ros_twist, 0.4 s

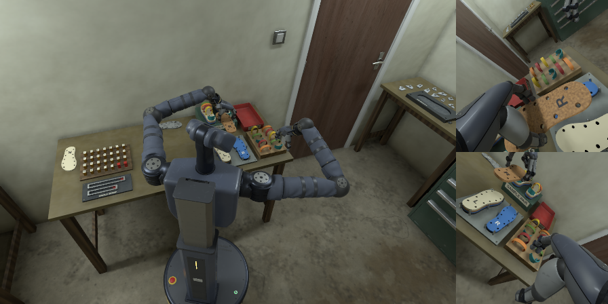R 461 -331 170, 0 0 -100, 82 57 0, 82, tips 15 -2 124, 24 95 125, 6 95 125, -10 41 66, -21 39 59. L 593 -1 177, 1 0 -100, -55 83 -1, 65, tips 15 -5 125, 24 -84 125, 6 -87 125, -10 -43 56, -22 -42 51. Base. Camera -649 -174 1143, 71 9 -70, 16 -99 4

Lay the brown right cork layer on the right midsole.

right_twist: {linear: {x: 0.000, y: 0.000, z: 0.000}, angular: {x: 0.00, y: 0.00, z: 0.00}}
right_gripper: {position: 0.082}
right_thumb: {thumb_x: 0.000, thumb_y: 0.000, thumb_z: 0.000}
right_index: {index_x: 0.000, index_y: 0.000, index_z: 0.000}
right_middle: {middle_x: 0.000, middle_y: 0.000, middle_z: 0.000}
right_ring: {ring_x: 0.000, ring_y: 0.000, ring_z: 0.000}
right_little: {little_x: 0.000, little_y: 0.000, little_z: 0.000}
left_twist: {linear: {x: -0.024, y: -0.153, z: -0.022}, angular: {x: 0.00, y: 0.00, z: 0.00}}
left_gripper: {position: 0.050}
left_thumb: {thumb_x: 0.000, thumb_y: 0.000, thumb_z: 0.000}
left_index: {index_x: 0.000, index_y: 0.000, index_z: 0.000}
left_middle: {middle_x: 0.000, middle_y: 0.000, middle_z: 0.000}
left_ring: {ring_x: 0.000, ring_y: 0.000, ring_z: 0.000}
left_little: {little_x: 0.000, little_y: 0.000, little_z: 0.000}
cmd_vel: {linear: {x: 0.000, y: 0.000}, angular: {z: 0.000}}
